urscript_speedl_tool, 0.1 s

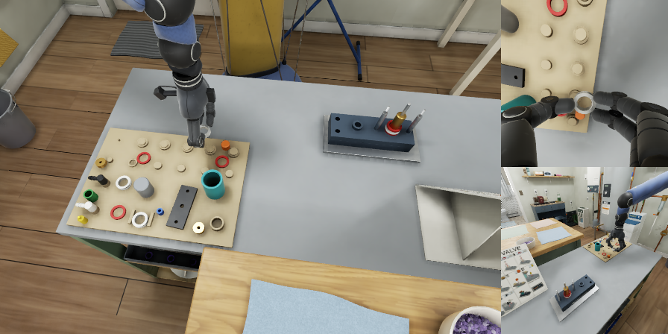R -140 633 461, 1 100 -1, 9 1 100, 27, tips 0 -26 159, 15 23 160, -15 23 161. Base. Camera 704, -2 88 48, 100 2 0

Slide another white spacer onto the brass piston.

speedl(in_tool([-0.203, 0.022, -0.075, 0.00, 0.00, 0.00]), a=5)
rq_move(235)
set_thumb([0.000, 0.000, 0.000])
set_index([0.000, 0.000, 0.000])
set_middle([0.000, 0.000, 0.000])
set_base([0.000, 0.000, 0.00])
